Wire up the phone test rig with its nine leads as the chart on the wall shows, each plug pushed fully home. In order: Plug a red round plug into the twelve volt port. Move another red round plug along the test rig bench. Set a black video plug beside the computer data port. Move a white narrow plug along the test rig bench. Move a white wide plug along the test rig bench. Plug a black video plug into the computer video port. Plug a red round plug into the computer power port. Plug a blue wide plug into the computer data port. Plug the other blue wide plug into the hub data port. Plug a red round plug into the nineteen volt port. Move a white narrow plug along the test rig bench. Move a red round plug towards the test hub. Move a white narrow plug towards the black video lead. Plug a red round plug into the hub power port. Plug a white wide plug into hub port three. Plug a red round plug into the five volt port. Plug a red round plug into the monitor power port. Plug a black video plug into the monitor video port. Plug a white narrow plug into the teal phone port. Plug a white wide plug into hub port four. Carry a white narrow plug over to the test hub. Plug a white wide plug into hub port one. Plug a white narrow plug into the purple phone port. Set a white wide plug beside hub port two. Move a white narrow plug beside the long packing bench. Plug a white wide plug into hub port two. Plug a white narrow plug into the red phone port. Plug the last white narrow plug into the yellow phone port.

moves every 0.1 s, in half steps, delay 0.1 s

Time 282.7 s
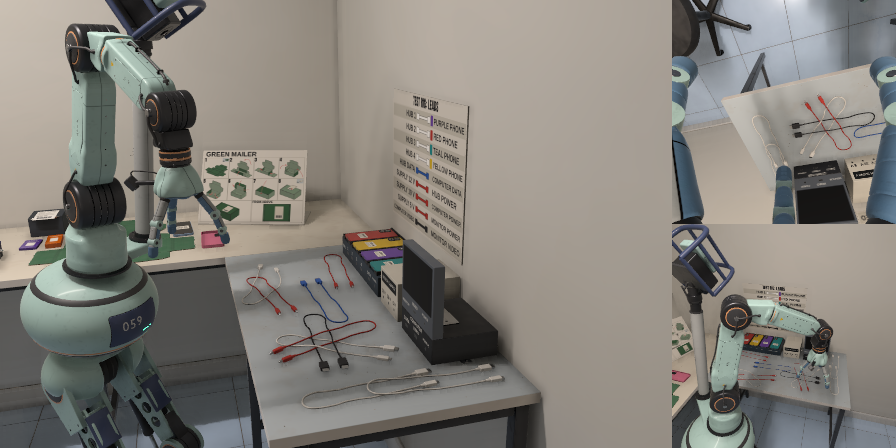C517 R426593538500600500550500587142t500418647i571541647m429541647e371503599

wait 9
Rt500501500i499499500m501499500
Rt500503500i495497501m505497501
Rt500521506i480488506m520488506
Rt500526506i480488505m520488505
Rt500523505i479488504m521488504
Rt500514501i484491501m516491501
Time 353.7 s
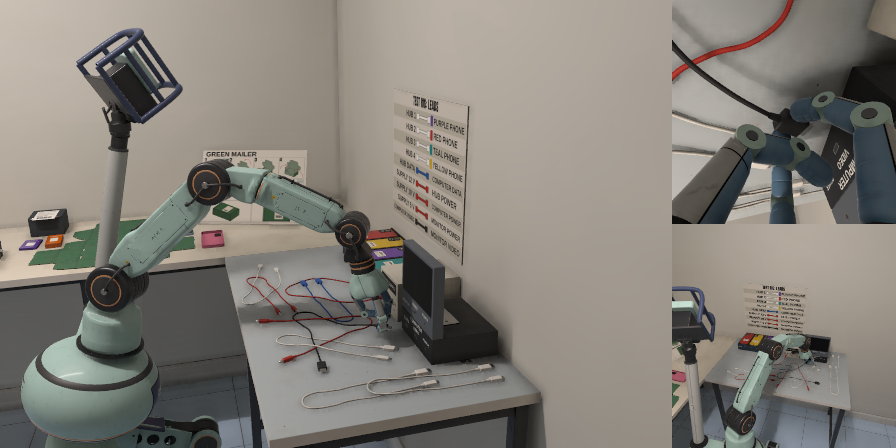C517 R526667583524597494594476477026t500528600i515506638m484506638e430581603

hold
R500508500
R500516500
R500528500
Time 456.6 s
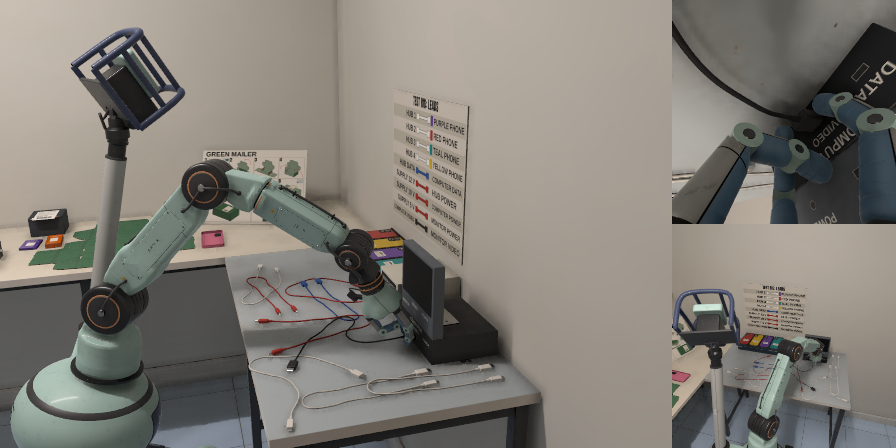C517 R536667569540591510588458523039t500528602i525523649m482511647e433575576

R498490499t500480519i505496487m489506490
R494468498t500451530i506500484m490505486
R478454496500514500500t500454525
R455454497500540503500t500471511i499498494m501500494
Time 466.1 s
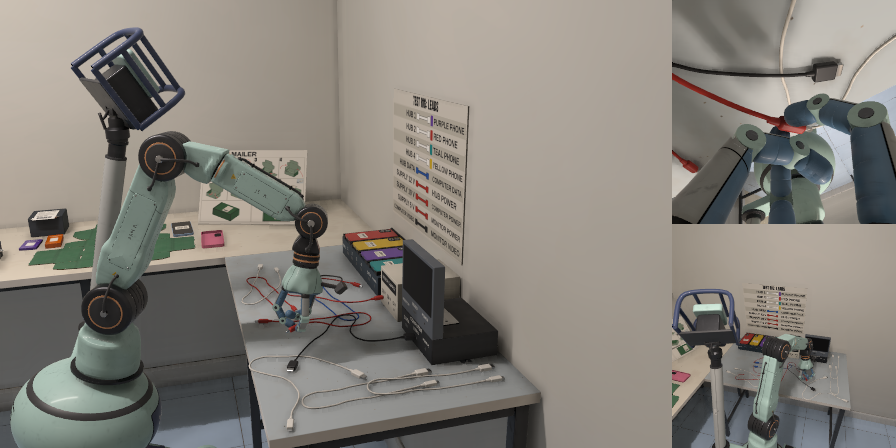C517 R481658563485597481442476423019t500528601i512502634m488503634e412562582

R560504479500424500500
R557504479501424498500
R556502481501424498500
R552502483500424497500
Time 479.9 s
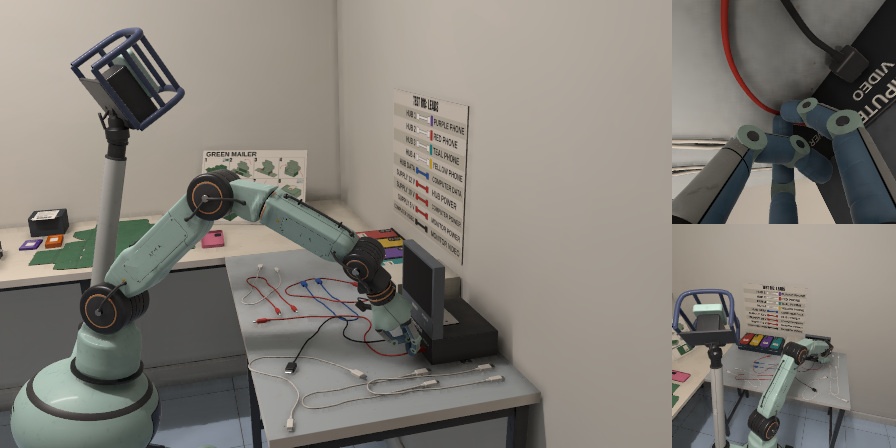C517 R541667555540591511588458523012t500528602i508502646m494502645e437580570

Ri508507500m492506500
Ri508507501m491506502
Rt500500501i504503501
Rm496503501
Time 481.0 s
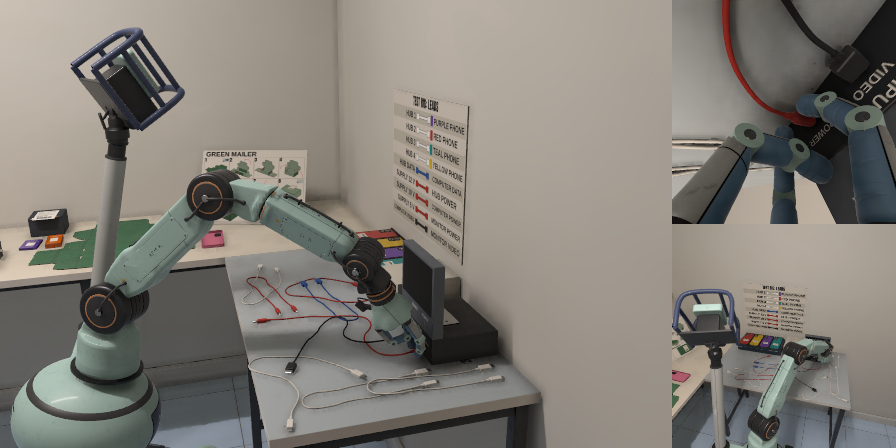C517 R541667555540591511588458523030t500528603i518510646m482511646e437579570

R468446538499486502500t500456526i504502489
R455456576499472504500t500466513i503502495
R451476600499464504500t500481505m498501499
R451494610498460506500t500492501
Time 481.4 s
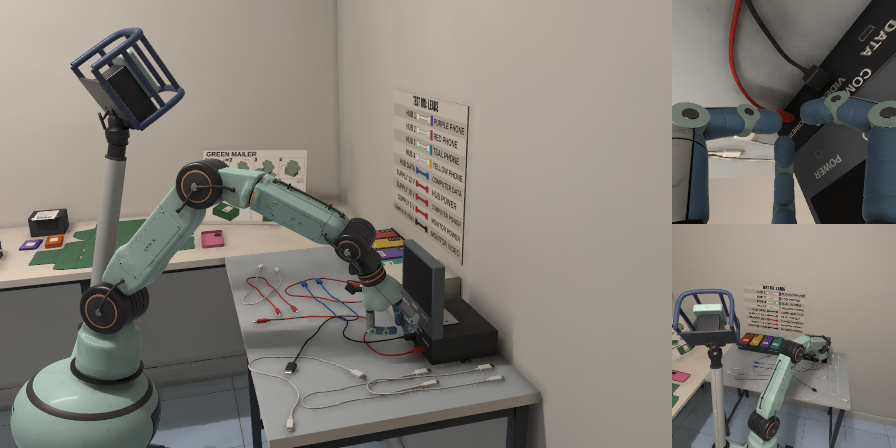C517 R533656566537592515584460536027t500483631i521512633m479512633e428572576

R452502611498456506500t500495502
R452504611498452506500
R452504611497450505500
R454502612497448505500
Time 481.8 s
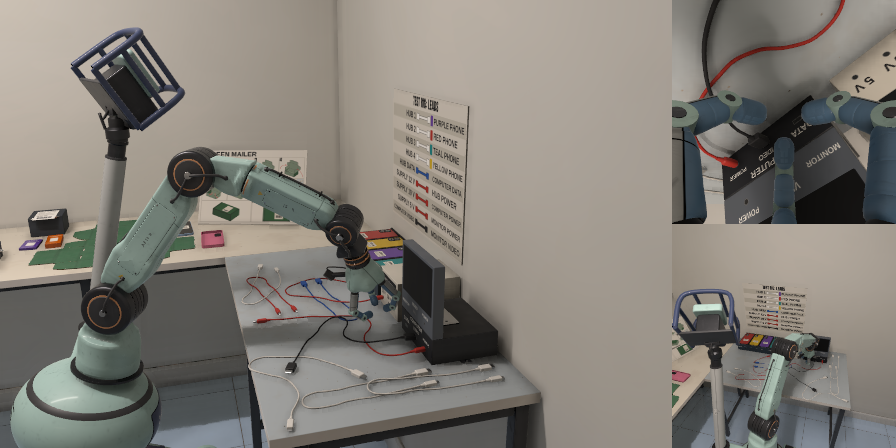C517 R522657590527593524569464563033t500476633i521512633m479512633e424568582

R454502609497448505500
R456502609497448505500
R455502611495448504500
R454502609495448504500
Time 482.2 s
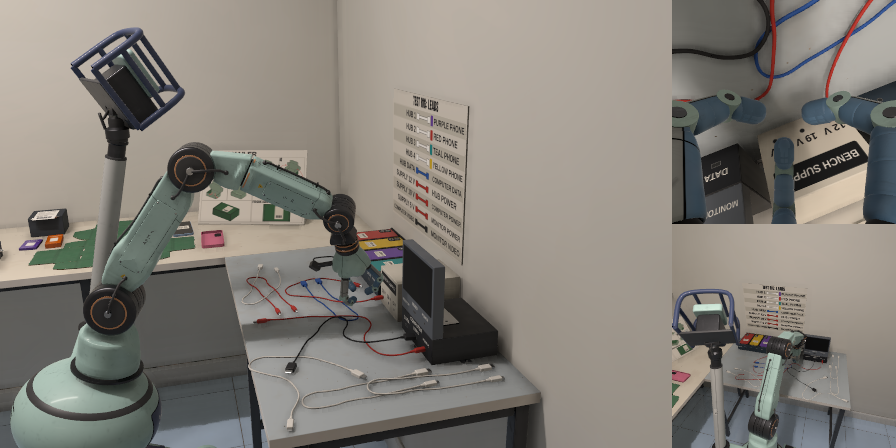C517 R512657614514595528541468586033t500475633i521512633m479512633e423568588

R452504611496448502500
R454504612496450502500
R453504614496452502500
R454502612496456502500
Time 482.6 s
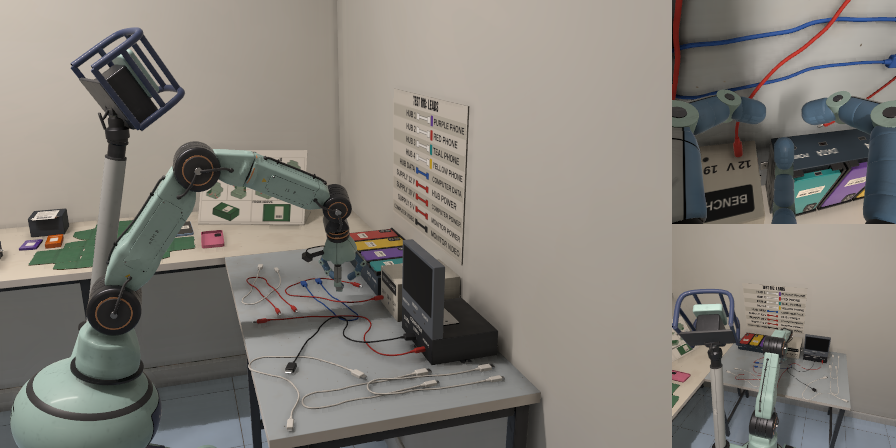C517 R502658638502596527506473596033t500475633i521512633m479512633e423570596

R452502611497460500500
R454504605497466500500
R465502583500474500500
R479502554500484500500
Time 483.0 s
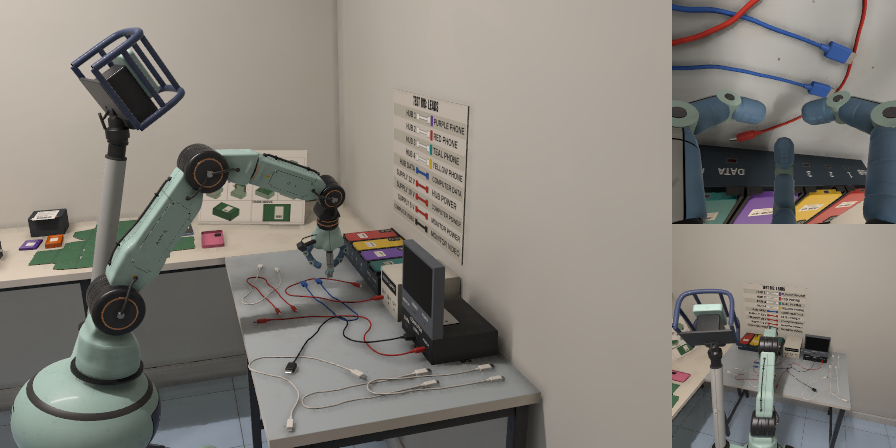C517 R492659662495597523479476595033t500475633i521512633m479512633e424573605

R489500526
hold
hold
hold
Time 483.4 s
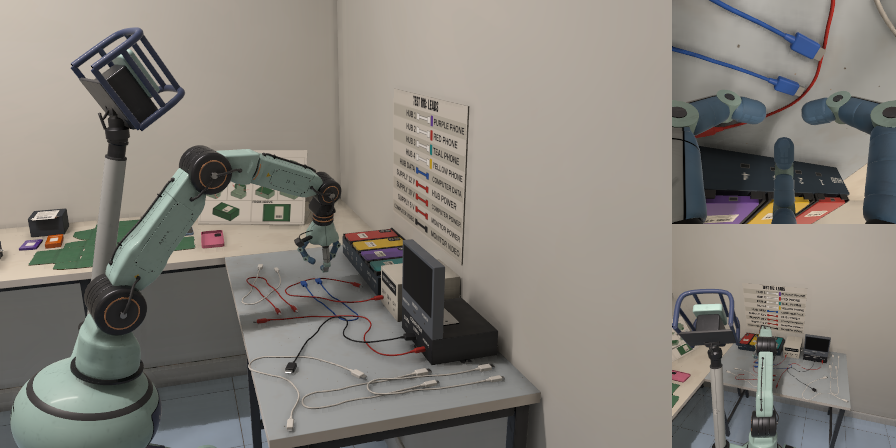C517 R490659667494597523474476594033t500475633i521512633m479512633e425574606

hold
Rt500507502
Rt500508507
Rt500515500
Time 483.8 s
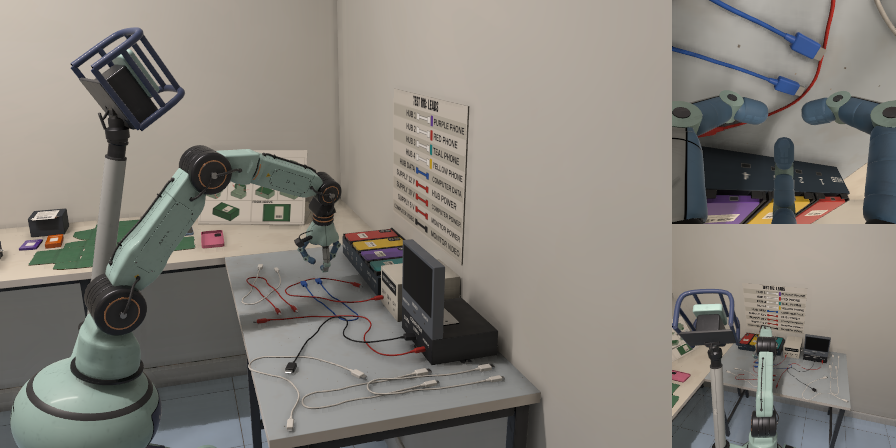C517 R490659667494597523475476594029t500481636i521512633m479512633e425574606

Rt500521490
Rt500521489
Rt500519487
Rt500517485
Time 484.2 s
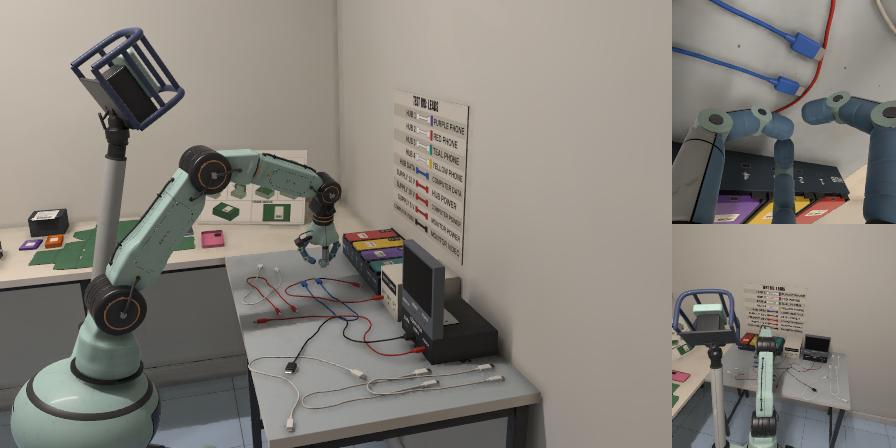C517 R490659667494597523475476594020t500505626i521512633m479512633e425574606

Rt500516484
Rt500514483
Rt500512485
hold
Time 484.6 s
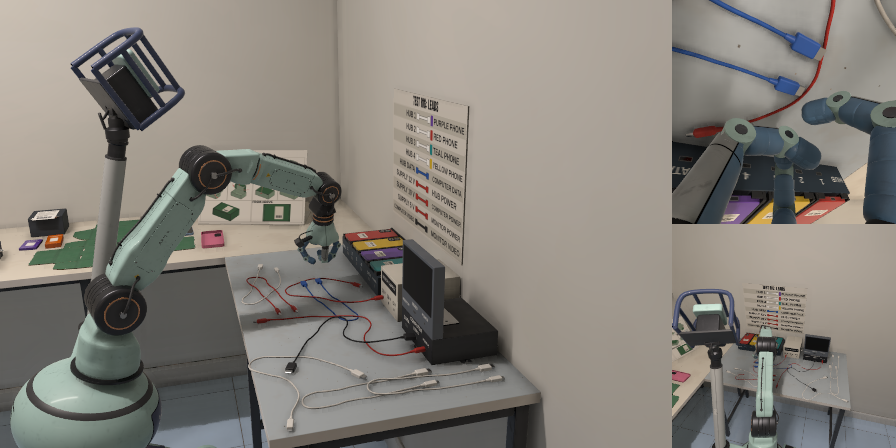C517 R490659667494597523475476594033t500524605i521512633m479512633e425574606

hold
R500510500500498500500t500501499
R500522500t500500501
R497536500500496500500
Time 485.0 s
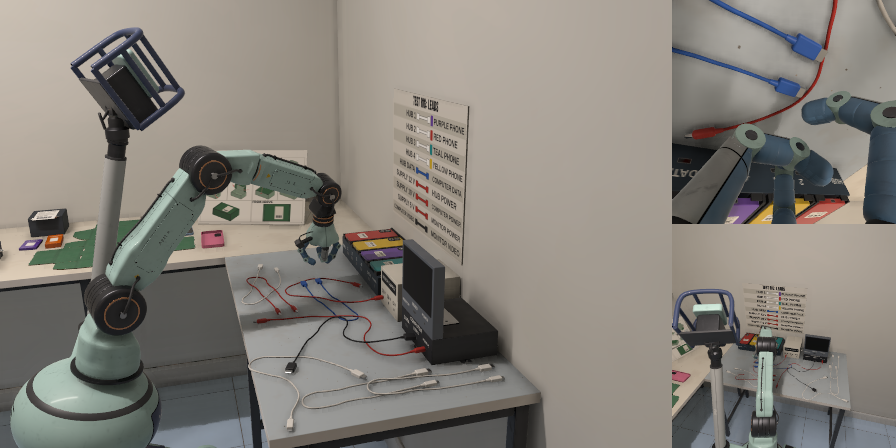C517 R490661667493597523474476593035t500528601i521512633m479512633e425574606

R496544502500494500500t500500502
R496550502500494500500
R496548502500496500500
R497536500
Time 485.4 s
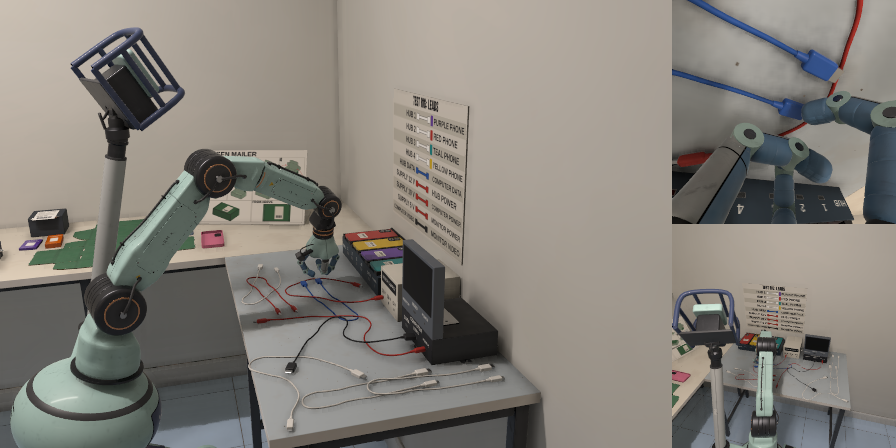C517 R489670667492597523470476592035t500528602i521512633m479512633e427576608

R498524499
R500516500
R502510501
R500508500
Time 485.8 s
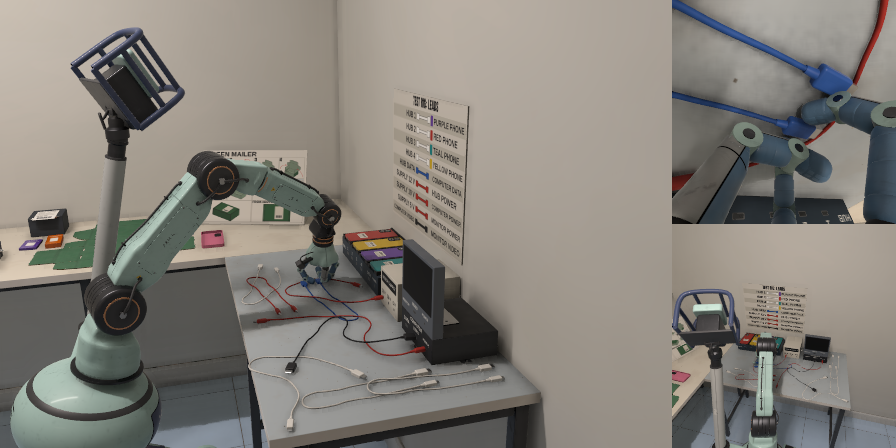C517 R489675667492597523470476592035t500528603i521512632m479512632e428578609

hold
R500506500500498500500
hold
hold
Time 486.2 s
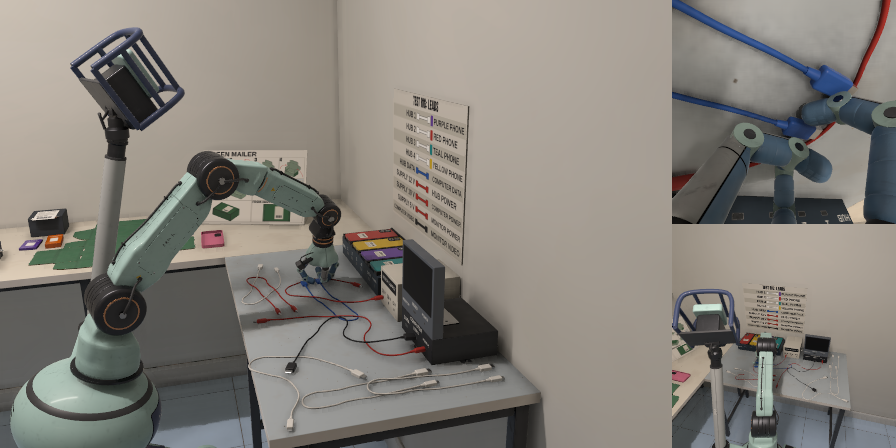C517 R489675667492597523469475592035t500528602i521513632m479512632e428578609

R500500497
R500496497
hold
hold
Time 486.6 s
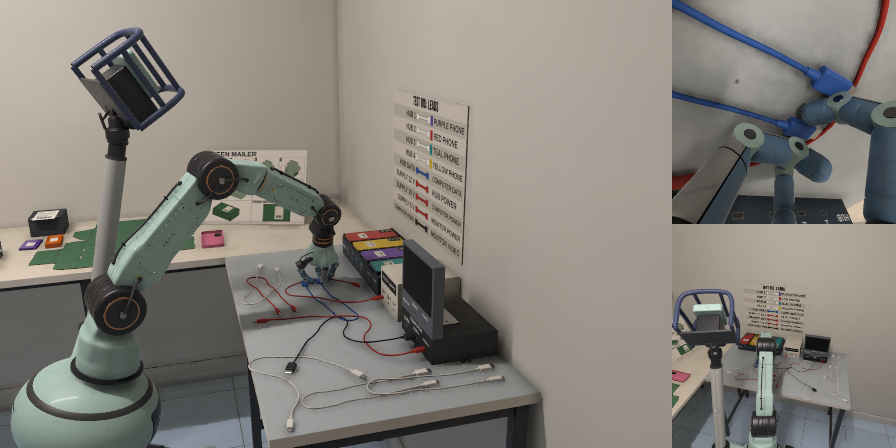C517 R489674667492597523469476592035t500528603i521513633m479513633e428578608

hold
Ri493496502m507496502
Ri492495501m508495501
Ri492495500m508495500
Ri491494498m509494499
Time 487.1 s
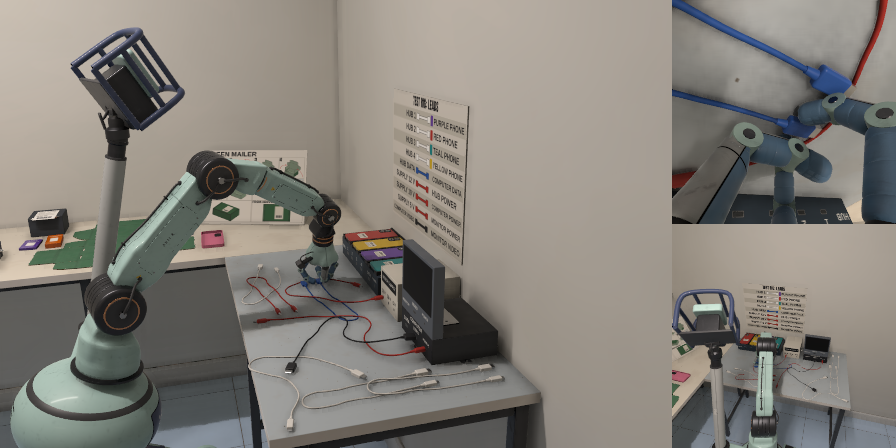C517 R489674667492597523469476592027t500528602i515509634m484509634e428578608

Ri491493497m509494498
Ri490494496m510495497
hold
Ri490497495
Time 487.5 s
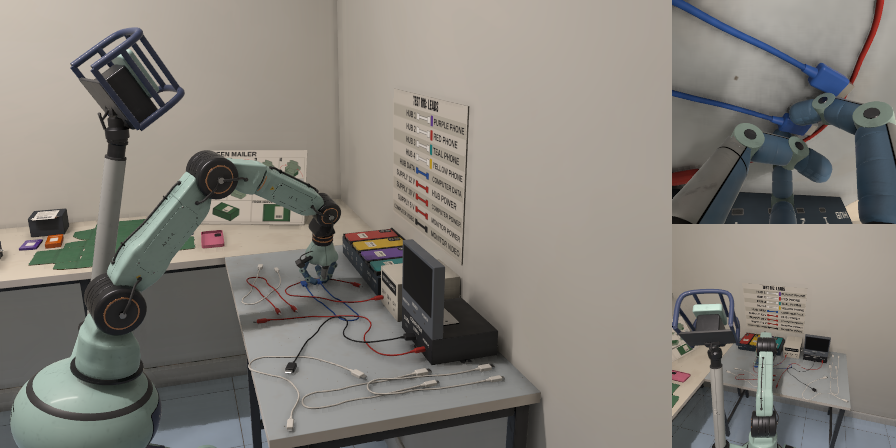C517 R489674667492597523469475592023t500528603i514505635m486506635e428577608

Rt500500498i490498495
Rt500500497
hold
hold
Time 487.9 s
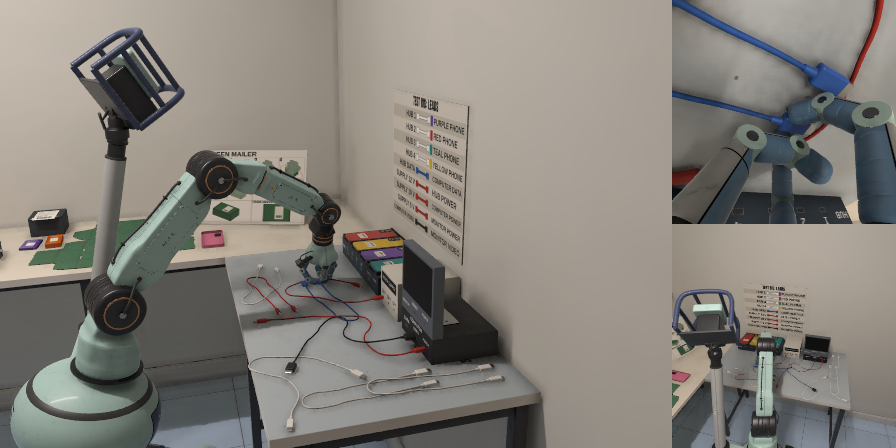C517 R489674667492597523469475592023t500528600i514505635m486505635e428577608

R497496508t500500501
R492484521
R485472538t500500502
R478468551
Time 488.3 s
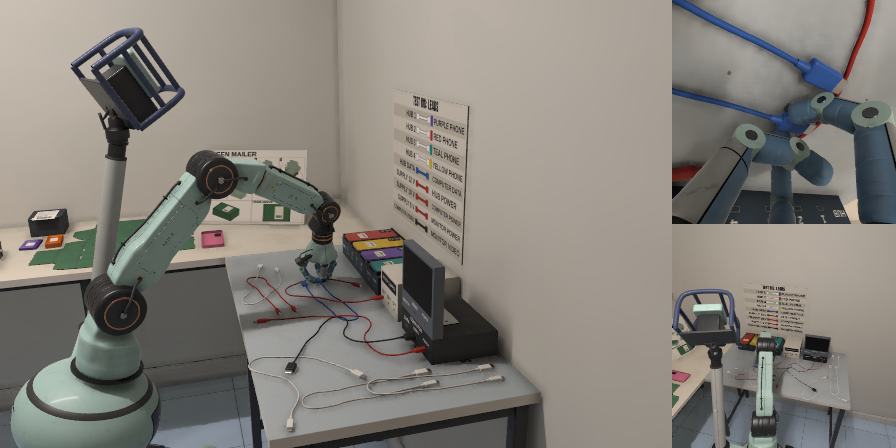C517 R488671670492597523469476592022t500528601i514505635m486504636e427577610

R477476560
R477486562
R477490567t500500498
R477492570
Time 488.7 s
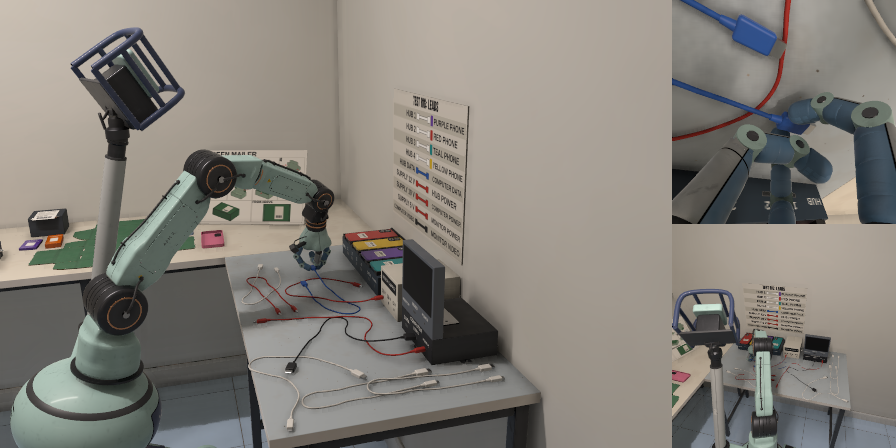C517 R483667683492597523469476592022t500528602i514505635m486504636e426579615

R478496568
R478496565
R477496567
R479496566
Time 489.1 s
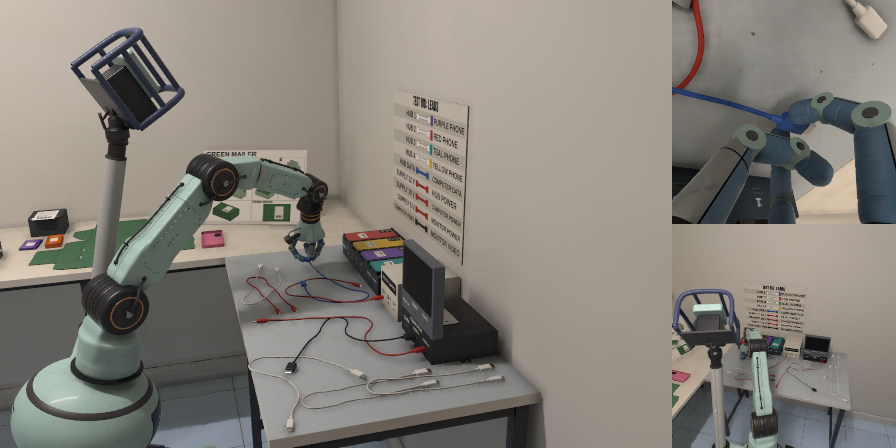C517 R478665698492597523469476592022t500528600i514505635m486504636e425584623

R478496568503498500500
R478498568
R479498564
R480496562
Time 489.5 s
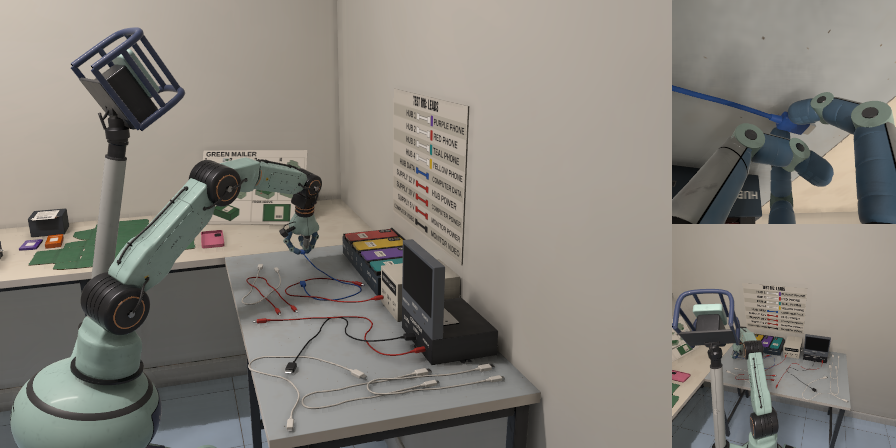C517 R473665712492597523468475592022t500528600i514505635m486504636e425590632

R483496547
R489498532
R494500515
hold
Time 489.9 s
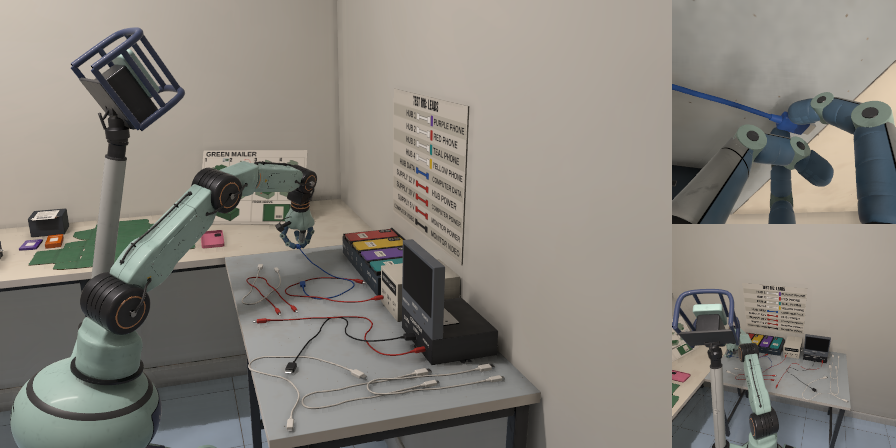C517 R470664721492597523468475592022t500528600i514505635m486504636e424595636

hold
hold
hold
R502484487
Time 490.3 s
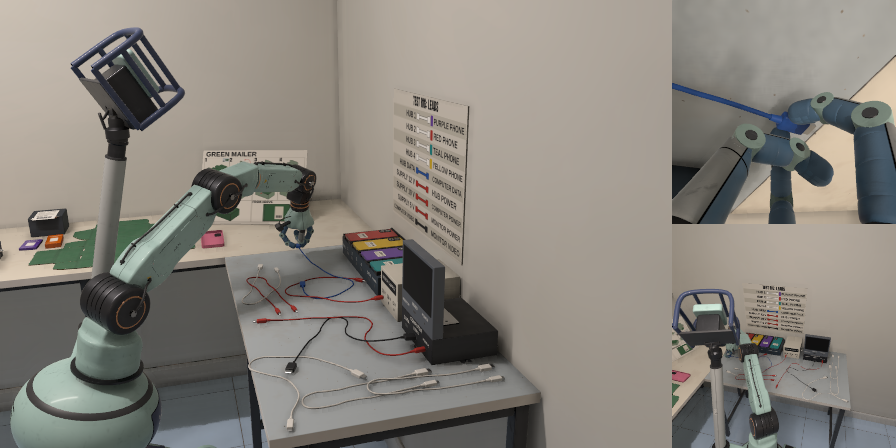C517 R470664721492597524468475592022t500528600i514505635m486504636e424595637

R504464471500502500500
R503440451500510500500
R504424436499516502500
R505416427499520502500
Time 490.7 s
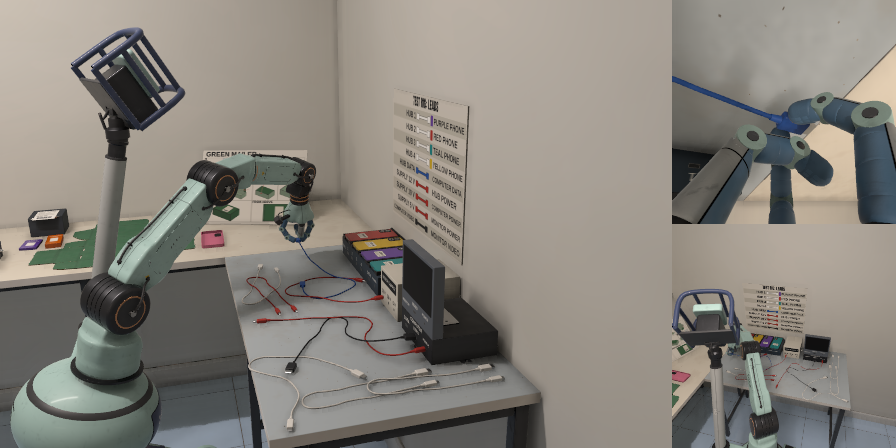C517 R471652712494597524475475593022t500528600i514505635m486504636e422584628

R506420423500522500500
R508428417498524499500
R509436413497526500500
R513444406499528502500
